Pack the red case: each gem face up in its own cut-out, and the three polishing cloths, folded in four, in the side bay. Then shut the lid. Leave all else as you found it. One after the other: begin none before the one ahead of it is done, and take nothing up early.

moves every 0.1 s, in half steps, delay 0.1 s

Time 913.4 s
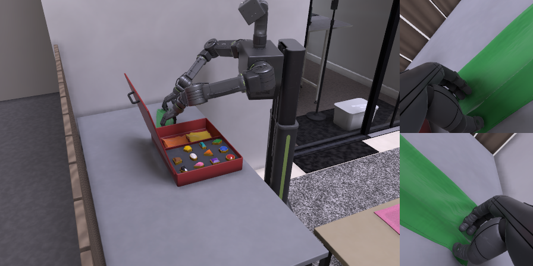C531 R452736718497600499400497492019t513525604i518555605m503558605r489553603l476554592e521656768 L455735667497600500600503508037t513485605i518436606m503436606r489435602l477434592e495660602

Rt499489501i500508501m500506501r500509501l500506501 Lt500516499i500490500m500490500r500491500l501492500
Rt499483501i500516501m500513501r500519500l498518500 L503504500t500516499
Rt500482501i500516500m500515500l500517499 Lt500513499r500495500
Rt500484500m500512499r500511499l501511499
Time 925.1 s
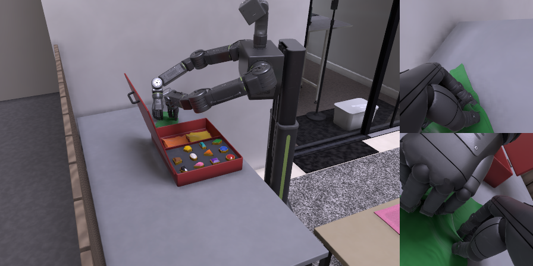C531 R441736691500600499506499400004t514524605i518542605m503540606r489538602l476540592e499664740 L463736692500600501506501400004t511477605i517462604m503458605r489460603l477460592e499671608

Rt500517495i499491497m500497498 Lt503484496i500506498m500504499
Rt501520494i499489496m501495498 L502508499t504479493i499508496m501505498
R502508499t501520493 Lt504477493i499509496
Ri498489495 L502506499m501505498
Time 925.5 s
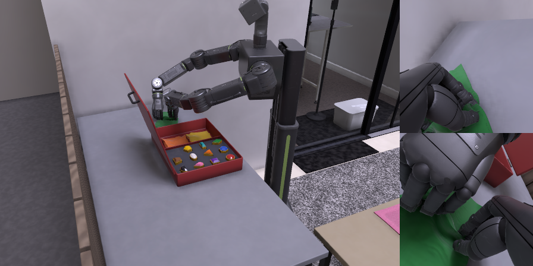C531 R441736691500600498506498400000t515528605i518541605m504540605r489538602l476540592e499664740 L463736692500600501506501400002t509475604i516462604m504458605r489461603l477460592e499671608

R503508500t500521492i498488495m500494497
R503506500
hold
L502508499
hold
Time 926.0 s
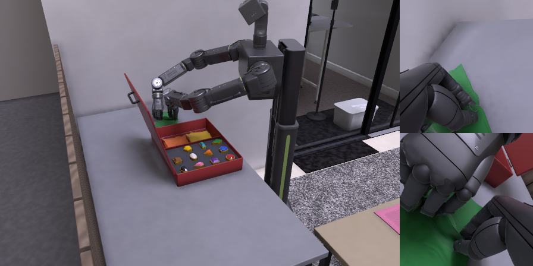C531 R441736691501600498507498400000t513528605i514542605m503539605r489538602l476540592e499664740 L463736692500600501506501400002t509475605i515462604m504459605r489461603l477460592e499671608

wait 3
R501502502 L502502499
R501496502500500503500 L502496499
R501486502 L502486499e501502492
R503476500 L502478499e500500490
R504468499 L503468498m500505497e498494487
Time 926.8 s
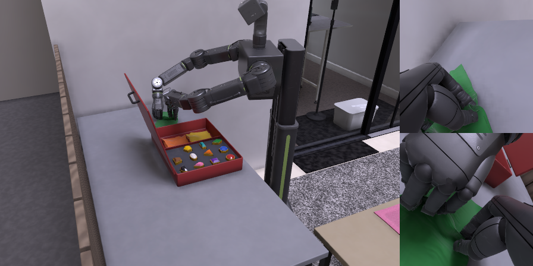C531 R441734692500600498507498400000t513528605i514542605m503539605r489538602l476540592e499663742 L463734692500600501506501400002t509475605i515462604m504459605r489461603l477460592e498671607

R503462498 L503462498
R503456498 L502454499
R503452500 L500452500
R503462500 L502464499
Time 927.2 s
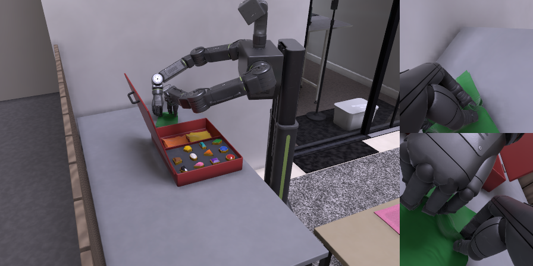C531 R441728692499600498506498400000t513528605i514542605m503539605r489538602l476540592e500659744 L463728692500600501507501400001t509475605i515462604m504459605r489461603l477460592e497668606

L502478499
hold
hold
hold
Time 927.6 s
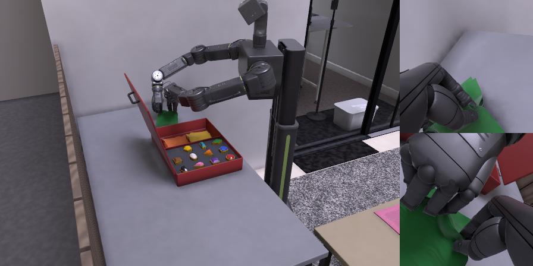C531 R441725692499600498506498400000t513528605i514542605m503539605r489538602l476540592e500658745 L463725692500600501506501400001t509475605i515462604m504459605r489461602l477460592e497667605

hold
R503476498 L503478498
R503454498500498500500 L503454498
R502432496 L503434498501498502500
R502426496e499460513 L503426498
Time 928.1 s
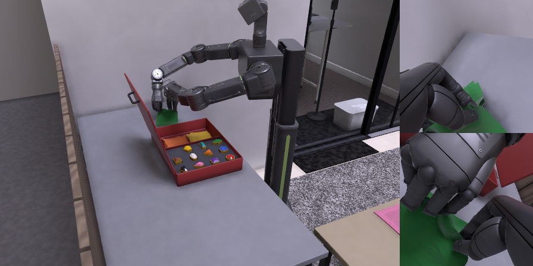C531 R441720692499600498507498400000t513528605i514542605m503539605r489538602l476540592e500656747 L463720692500600502507502400001t509475605i515462604m504459605r489461602l477460592e496664604

R502426496500496500500e496458508 L504426499500496500500
R504428495 L503428498500496500500
R504432495500494500500 L506430498500494500500
R506432491500494500500 L506432495500494500500e491456487
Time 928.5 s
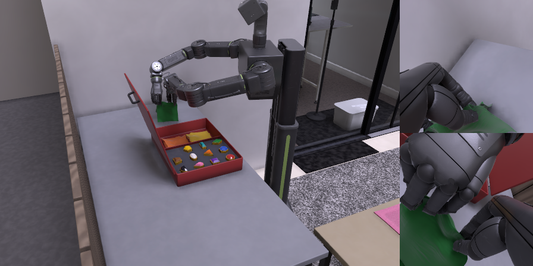C531 R441708691499600498509498400000t513528605i514542605m503539605r489538602l476540592e500650748 L463708692500600502509502400001t509475605i515463604m504459605r489461602l477460592e494658601

R509432486500490500500 L510432493500492500500e491452482
R516432478502488499500 L515432487500488500500
R521434467502484499500 L520434480500484500500
R526438458500480500500 L525438474500480500500
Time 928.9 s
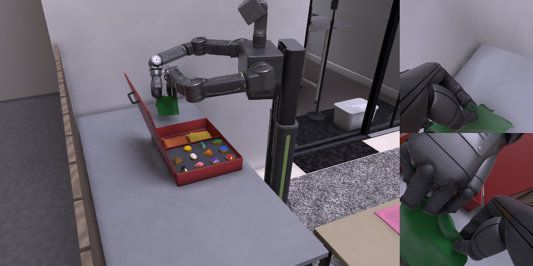C531 R443698689499600499514499401000t513528605i514542605m503539605r489538602l476540592e500645749 L464698691499600502514502401001t509475605i515463604m504459605r489461602l477460592e493651598

R530448450500478500500 L528448467500478500500
R534458445500478500500 L532460462500478500500
R537472438499478498500e485484476 L533472453502478499500
R539482429499478498500e480484470 L536482444502478499500
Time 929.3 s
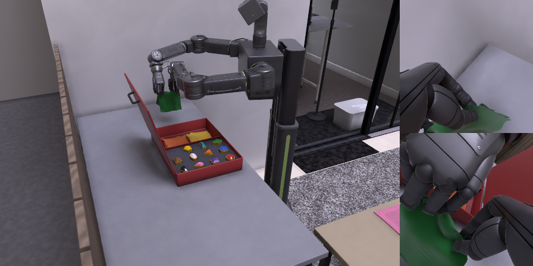C531 R447691681500600498526499403000t513528605i514542605m503539605r489538602l476540592e498642746 L469691686499600502526502403001t509475605i515463604m504459605r489461602l477460592e493645590

R543488416499478498500 L539490434500478497500
R545494412500478500500 L539494429499480498500
R535496432500484500500 L531496445499484498500
R522498459 L521500465
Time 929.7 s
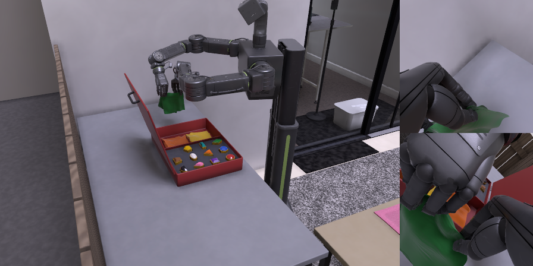C531 R453689669500600498536498407000t513528605i514542605m503539605r489538602l476540592e495641741 L474689676499600502536502407000t509474605i515463604m504460605r489461603l477460592e495643580

hold
hold
hold
hold
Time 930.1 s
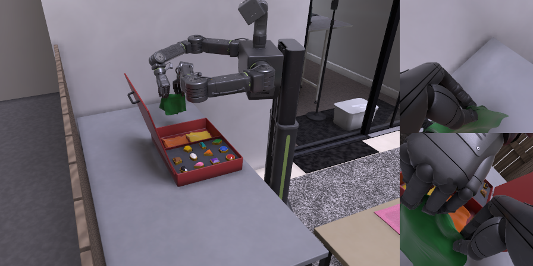C531 R454689667500600498538498407000t513528605i514542605m503539605r489538602l476540592e495641740 L475689674499600502538502408000t509474605i515463604m504460605r489461603l477460592e496643578

hold
hold
hold
hold
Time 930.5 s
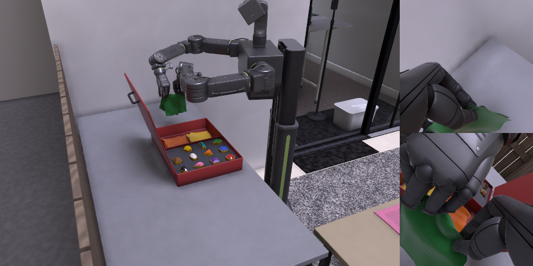C531 R454689667500600498538498407000t513528605i514542605m503539605r489538602l476540592e495641740 L475689674500600501538502408000t509474605i515463604m504460605r489461603l477460592e496643578

hold
hold
hold
hold
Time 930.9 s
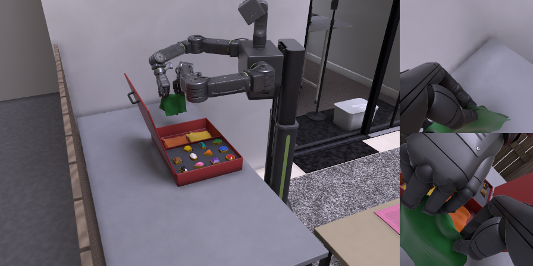C531 R454689667500600498538498407000t513528605i514542605m503539605r489538602l476540592e495641740 L475689674500600501538502408000t509474605i515463604m504460605r489461603l477460592e496643578

hold
hold
hold
hold
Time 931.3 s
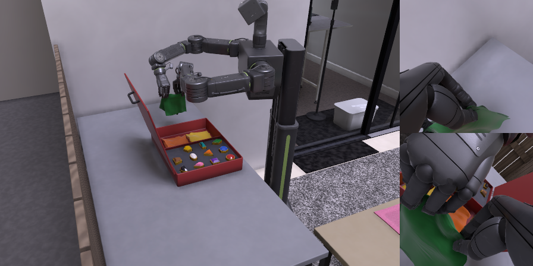C531 R454689667500600498538498407000t513528605i514542605m503539605r489538602l476540592e495641740 L475689674500600501538502408000t509474605i515463604m504460605r489461603l477460592e496643578

hold
hold
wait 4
R507520490 L506518491
R510538480 L510536480
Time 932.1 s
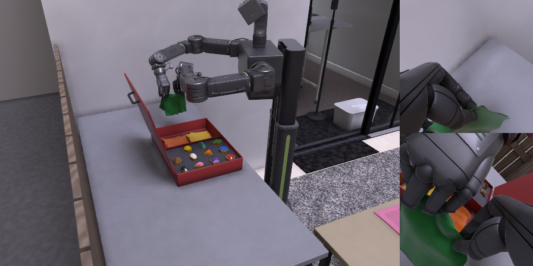C531 R454689667500600498538498407000t513528605i514542605m503539605r489538602l476540592e495641740 L475689674500600501538502408000t509474605i515463604m504460605r489461603l477460592e496643578

R515552469 L515552469
R516554464 L516554464e513524468
R519550461 L518550460e516520464
R520544460 L519546459e517518463
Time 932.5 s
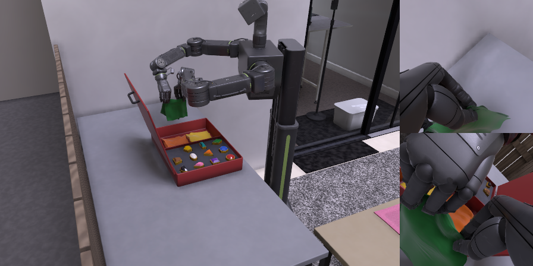C531 R456697662501600498538498407000t513528605i514542605m503539605r489538602l476540592e494645737 L477697669499600502538502408000t509474605i515463604m504460605r489461603l477460592e498647573

R521540457 L521540457e519518461
R521536457 L521538455e520516460
R521534455 L521534455
R522532452 L522532452
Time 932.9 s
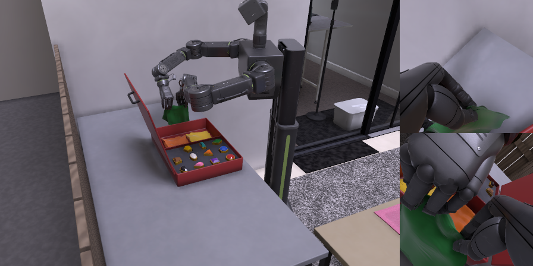C531 R459703655501600498538498407000t513528605i514542605m503539605r489538602l476540592e493648734 L480703663499600502538502408000t509474605i515463604m504460605r489461603l477460592e501650567

R522530452e489508468 L522530452
R523528451 L522528452
R523524451 L522526452
R523524451 L520524450
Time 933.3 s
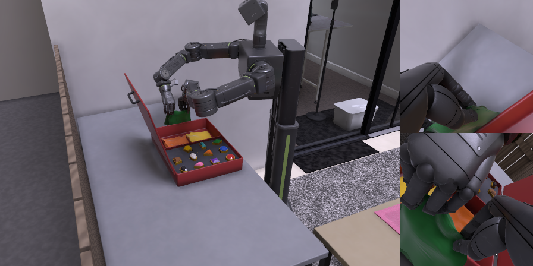C531 R462706649501600498538498407000t513528605i514542605m503539605r489538602l476540592e491649730 L482706656499600502538502408000t509474605i515463604m504460605r489461603l477460592e504652562

R522524449 L522524449
R522524449 L522526449
R522524449 L524526448
R524526448 L522528446
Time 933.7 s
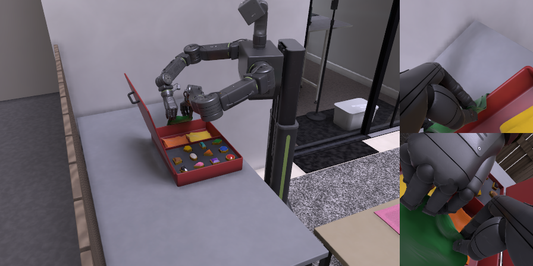C531 R465710641500600498538498407000t513528605i514542605m503539605r489538602l476540592e490651725 L485710648499600502538502408000t509474605i515463604m504460604r489461603l477460592e509653555

R524528448e492510456 L524528448
R522530446e493510453 L522530446
R522530446 L522530446
R524532445 L522532446
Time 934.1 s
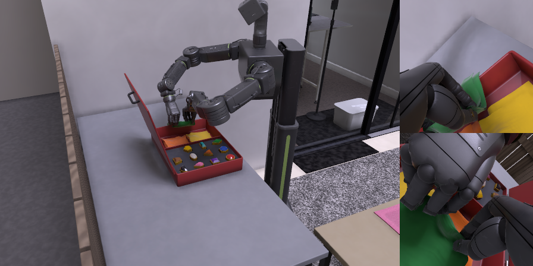C531 R468715632501600498538498407000t513528605i514542605m503539605r489538602l476540592e489653717 L489715639499600502538502408000t509474605i515463604m504460604r489461603l477460592e516654547

R524532448 L522532449
R523532451 L523534451e539498466
R522532452 L522534452
R520532453 L520532453
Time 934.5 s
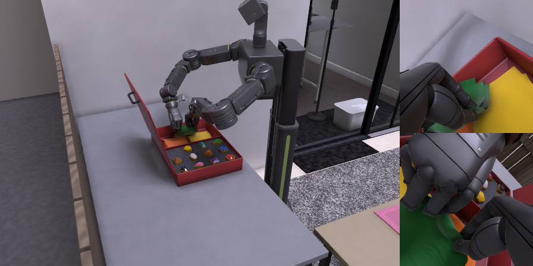C531 R472719624501600498538498407000t513528605i514542605m503539605r489538602l476540592e489656710 L492719631499600502538502408000t509474605i515463604m504460604r489461603l477460592e523655541

R521532455 L520532453
R520532456 L520532456
R519532459 L519534459
R517530463 L517532463
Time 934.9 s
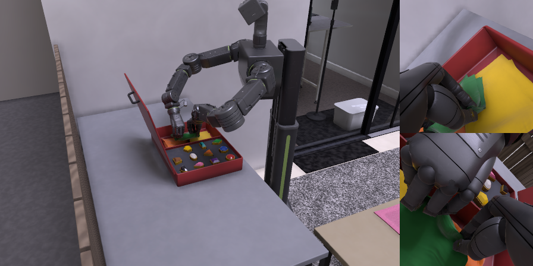C531 R474724617501600498538498407000t513528605i514542605m503539605r489538602l476540592e489659703 L495724624500600502538502408000t509474605i515463604m504460604r489461603l477460592e529655537

R514524472 L513524473
L508514484
hold
hold
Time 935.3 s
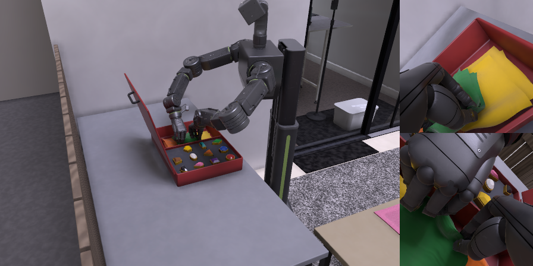C531 R476727613501600498538498407000t513528605i514542605m503539605r489538602l476540592e490661700 L496727621500600502538502408000t509474605i515463604m504460604r489461603l477460592e531655535

hold
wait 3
R501500504e497492500 L502502503
hold
hold
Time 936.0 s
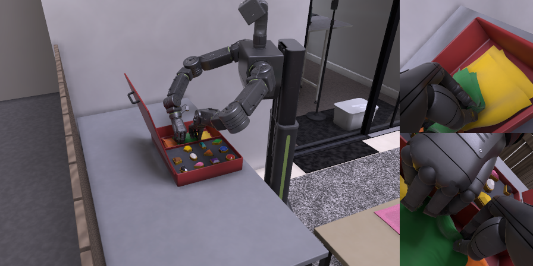C531 R476727613500600498538498407000t513528605i514542605m503539605r489538602l476540592e490661700 L496727621500600502538502408000t509474605i515463604m504460604r489461603l477460592e531655535

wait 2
R501502502m501495497
R503504500t501515495i503493498m501500499r500504500l500503500 L501502504t505484495i502504498m499500499r500497500l499497500
Rt500505498i503502500m500508500r499510500l499509501 Lt504493498i502494501m499493500r500493500l499492501
R502504499t499498500i502511501m500512501r500512500l500512500 Lt503500500i502485502m499488501r500487500l499484501
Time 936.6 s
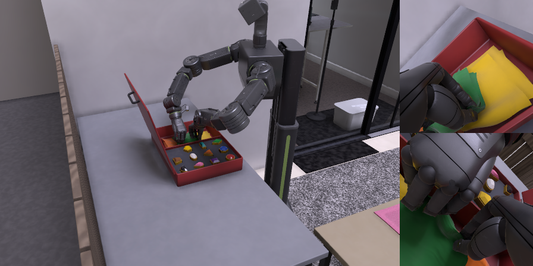C531 R476727613500600498538498407001t514528605i517542605m503541605r489540602l476542592e490661700 L496727621500600502538502408000t510474605i517463604m504459604r489459602l476458592e531656536

R502502499t498497500i500513501m500511500r500512500l501511499 L500500503t503501500i501483502m500489501r500490500l500490500
R503498498t499496500i500513500r501507500 L501498502i501484501r500493500
R503494498i500504499 L501492502i500495499m500498500l501498499
R503490498t500499500 L503488500i500500499
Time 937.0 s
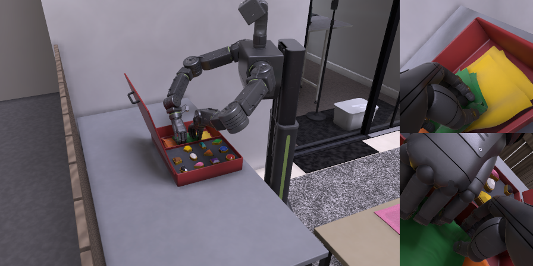C531 R476727613500600498538498407015t513526604i517555606m503553605r489553602l477554592e490661700 L496727621500600502538502408015t513474604i518445606m504447605r489448602l476447592e531655536

R502482499l500501500 L503482500
R503476500i500499500m500499500 L501476502
R500468503 L501472504
R499466506 L500470507
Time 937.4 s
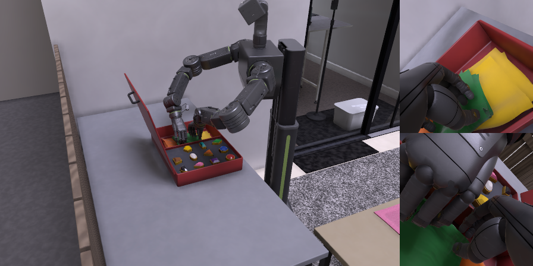C531 R476724613500600498538498407015t513525604i517554605m503553605r490554602l477555591e489659700 L496724621500600502538502408015t513474604i518446605m503447605r489447602l477445592e532654535

R497472510 L497476510
R493482515 L493484515
R491492524 L491492524498502501500
R485498533 L487498532
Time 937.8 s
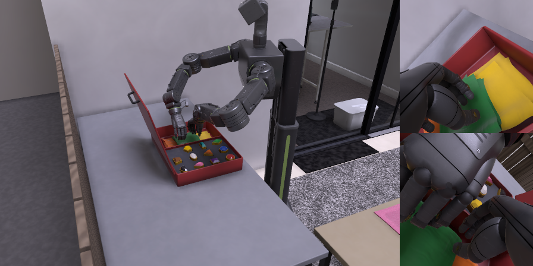C531 R475720614500600498538498407015t513525604i517553605m503553605r490554602l477555591e489657701 L495721622500600502538502408015t513474604i518446605m503447605r489447602l477445592e531653535

R481502539503502500500 L483502537498504501500
R481504541e499492528 L481504539
R483508535 L485506533
R487512529 L489510528e471502521
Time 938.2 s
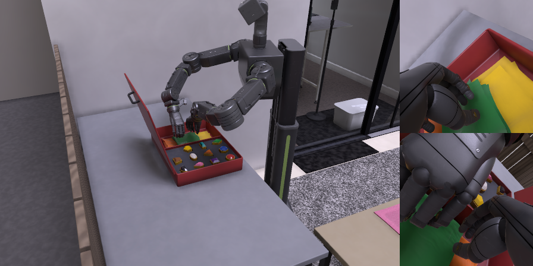C531 R472720619500600499537499407015t513525604i517553605m503553605r490554602l477555591e489656706 L492720627499600501537501407015t513474604i518446605m503447605r489447602l477445592e525654540

R491520522 L493518520
R495524516 L495524516
R497522510 L497522510
hold
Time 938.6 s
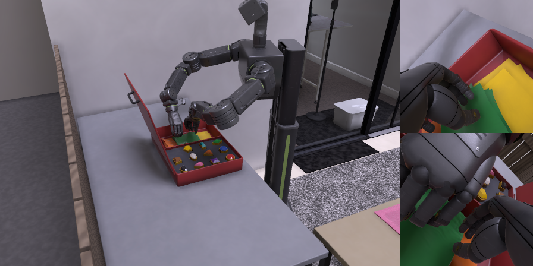C531 R471723623500600499537499407015t513525604i517553605m503553605r490554602l477555591e489658708 L491723631499600501536501407015t513474604i518446605m503447605r489447602l477445592e522655542

hold
hold
hold
R502512503 L501512502
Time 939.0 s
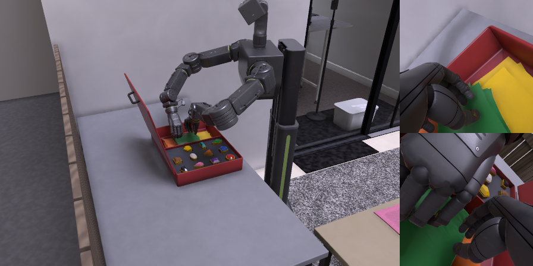C531 R470724623500600499537499407015t513525604i517553605m503553605r490554602l477555591e489658707 L491724631499600501536501407015t513474604i518446605m503447605r489447602l477445592e522656543

R502520503 L500522503
R501530504 L501530504
R501532504 L501532504
R500534503 L501534504
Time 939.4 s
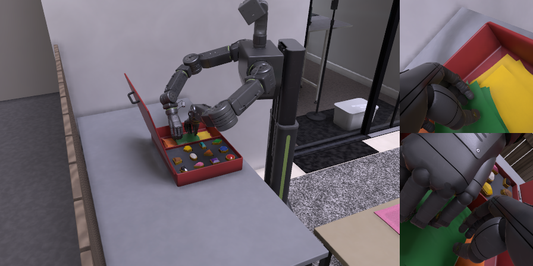C531 R470727623500600499537499407015t513525604i517553605m503553605r490554602l477555591e490661707 L490727631499600501536501407015t513474604i518446605m503447605r489447602l477445592e521658543

R501532504 L501532504
R502526503 L500526503
R500516503
hold
